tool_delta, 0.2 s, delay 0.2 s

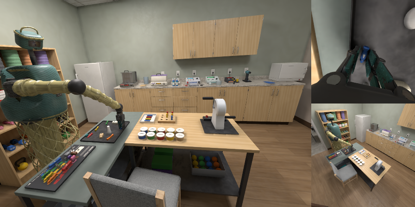R -416 697 1283, 0 100 0, -95 0 32, 27. Base. Camera 712, -2 33 94, 100 6 0

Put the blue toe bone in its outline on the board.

R500501501500500500473 B500500500
